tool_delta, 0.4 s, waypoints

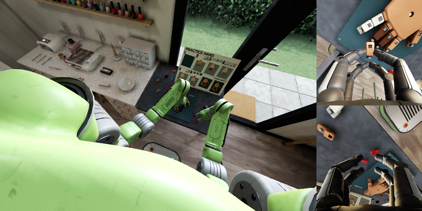R 305 735 269, -9 98 17, -94 -3 -35, 27, tips 19 -21 146, 18 21 146, -18 21 147, -18 -21 147. L 148 736 332, 7 99 -12, 93 -2 37, 12, tips 19 15 146, 18 -13 146, -18 -5 146, -18 4 146. Base. Camera 801, 0 90 44, 100 0 0

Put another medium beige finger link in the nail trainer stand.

R580436490518503591499i500500500m500501500r500499500 L470534518507498559488t500479489i500530483m500529481r500471481 B500500500
